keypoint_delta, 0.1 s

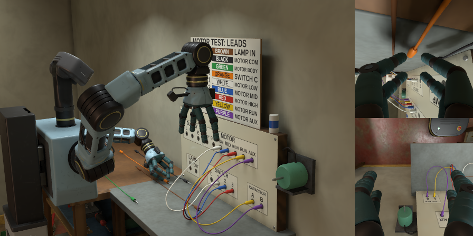R 49 307 1265, 0 100 0, -47 0 88, 112, tips 19 -66 131, 19 66 131, -19 66 131, -19 -66 131. L -69 655 1935, 51 64 -57, 74 0 67, 21, tips 18 18 131, 19 -19 131, -19 -19 131, -19 19 131. Base. Camera 691, -1 20 98, 100 3 0

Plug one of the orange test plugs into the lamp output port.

R500500500i500500500m500500500r500500500 L502511496497499498506499505t500497500i500503500m500503500r500497500 B500500500
